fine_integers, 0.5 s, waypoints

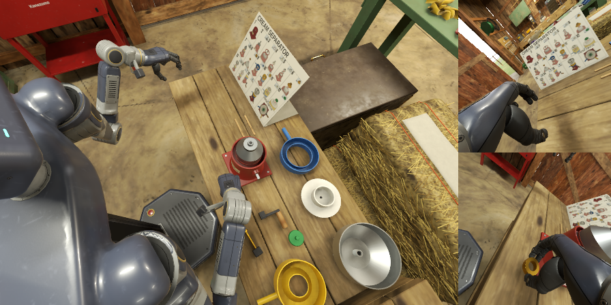R 324 -101 67, 1 0 -100, 42 91 0, 30, tips 15 23 124, 24 68 126, 6 68 125, -10 41 57, -22 41 52. L 422 398 218, 26 0 -96, -96 0 -26, 60, tips 15 -9 124, 23 -84 126, 7 -84 125, -10 -40 66, -21 -39 59. Base. Camera 229 -263 864, 23 32 -92, 80 -60 -1
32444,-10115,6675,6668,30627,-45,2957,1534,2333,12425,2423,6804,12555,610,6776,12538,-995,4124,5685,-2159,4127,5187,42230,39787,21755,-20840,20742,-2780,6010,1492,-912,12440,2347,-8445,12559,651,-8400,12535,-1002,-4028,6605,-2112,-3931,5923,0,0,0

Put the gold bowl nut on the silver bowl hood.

36328,-9012,17905,6835,30673,-83,1559,1605,3291,12249,2349,6255,12440,599,6331,12408,-1033,4254,5610,-2167,4147,5073,42233,39769,21707,-20842,20744,-2782,6048,1501,-916,12436,2345,-8462,12560,648,-8416,12538,-1006,-4032,6623,-2148,-3927,5854,37,11,-4
